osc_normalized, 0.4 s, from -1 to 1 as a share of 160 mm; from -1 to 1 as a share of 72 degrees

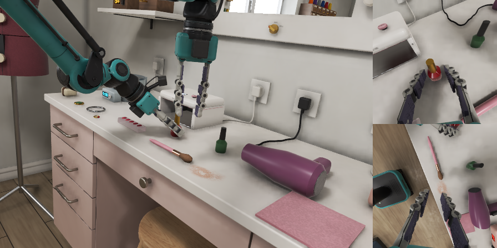R 737 8 154, 0 0 -100, 85 -53 1, 33. L 870 191 26, 73 -24 -65, -31 -95 0, 50. Camera 266 -445 319, 68 66 -30, 72 -69 11

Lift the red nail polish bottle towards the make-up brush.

[0.000, 0.000, 0.000, 0.000, 0.000, 0.000, 0.43, 0.005, -0.003, -0.005, -0.002, 0.003, 0.000, 0.83]
